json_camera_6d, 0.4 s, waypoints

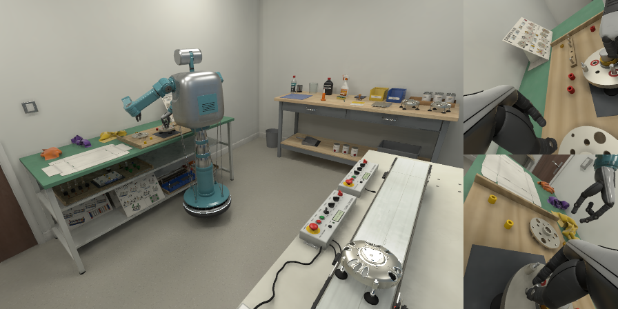R -615 -270 2274, 4 91 41, -99 10 -12, 0, tips 15 36 125, 16 57 127, 6 44 66. L -854 -319 2220, 4 91 40, -11 40 -91, 12, tips 16 -27 124, 16 -66 125, 6 -44 75. Base. Camera 739, -4 -91 -41
{"right": {"position": [-0.615, -0.270, 2.274], "rotation": [0.155, 0.395, -0.905, -0.987, 0.103, -0.124], "gripper": 0.000, "thumb": [0.015, 0.036, 0.125], "index": [0.016, 0.057, 0.127], "middle": [0.006, 0.044, 0.066]}, "left": {"position": [-0.854, -0.319, 2.220], "rotation": [0.993, 0.004, -0.115, -0.107, 0.405, -0.908], "gripper": 0.012, "thumb": [0.016, -0.027, 0.124], "index": [0.016, -0.066, 0.125], "middle": [0.006, -0.044, 0.075]}, "base": [0.000, 0.000, 0.000]}

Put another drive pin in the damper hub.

{"right": {"position": [-0.615, -0.269, 2.275], "rotation": [0.155, 0.395, -0.905, -0.987, 0.103, -0.124], "gripper": 0.008, "thumb": [0.015, 0.029, 0.125], "index": [0.015, 0.063, 0.126], "middle": [0.006, 0.044, 0.067]}, "left": {"position": [-0.854, -0.319, 2.220], "rotation": [0.993, 0.004, -0.115, -0.107, 0.405, -0.908], "gripper": 0.012, "thumb": [0.016, -0.027, 0.124], "index": [0.014, -0.066, 0.126], "middle": [0.006, -0.044, 0.075]}, "base": [0.000, 0.000, 0.000]}
